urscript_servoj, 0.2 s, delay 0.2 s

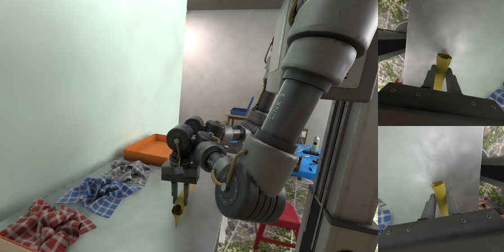R joints 10 4 -50 98 45 -110 -86, 364 -76 79, -7 0 -100, -100 -4 7, 24. L joints 13 10 -58 100 62 -113 -92, 357 110 80, -7 0 -100, 100 4 -7, 24. Torso joints 915. Base. Camera 201 670 452, 25 -94 -21, -96 -27 8
servoj([0.1777, 0.0736, -0.8809, 1.7127, 0.7862, -1.9133, -1.5076]) # right
rq_move(199) # right
servoj([0.2303, 0.1794, -1.0065, 1.7530, 1.0829, -1.9734, -1.5980]) # left
rq_move(199) # left
set_torso([0.915])
set_base([0.000, 0.000, 0.0000])

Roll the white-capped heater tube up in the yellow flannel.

servoj([0.1143, 0.1705, -0.9397, 1.8488, 0.8298, -1.9988, -1.4465]) # right
rq_move(205) # right
servoj([0.1595, 0.1631, -1.0227, 1.8253, 0.9224, -2.0124, -1.4409]) # left
rq_move(205) # left
set_base([0.000, 0.000, -0.0002])
